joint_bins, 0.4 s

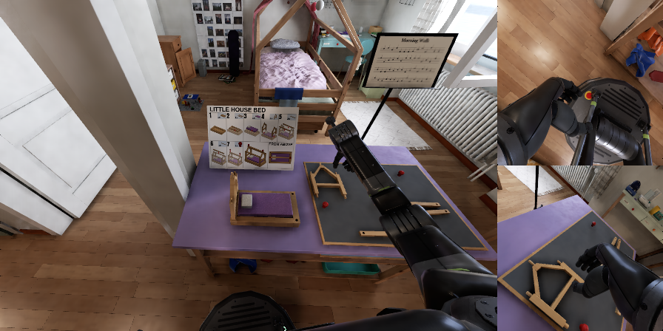R joints 41 36 -23 75 8 -100 91, 537 -465 891, 11 6 -99, 6 -100 -6, 31, tips 12 24 124, 21 70 126, 4 70 125, -12 70 122, -28 73 109. L joints -33 19 -3 71 56 -31 35, 68 258 510, -6 -76 -65, -42 -57 71, 60, tips 15 -9 124, 21 -84 126, 4 -84 125, -12 -85 122, -28 -87 109. Torso joints 345. Base. Head -8 46. Camera 74 -12 1437, 68 -10 -73, -14 -99 0

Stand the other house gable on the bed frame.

150 109 120 55 107 139 145 81 128 128 128 128 128 128 128 128 128 128 128 128 128 128 128 128 128 128 128 128 128 128 160 128 128 128 128 128 128 128 128 128 128 128 128 128 128 128 128 128 128 128 128 128
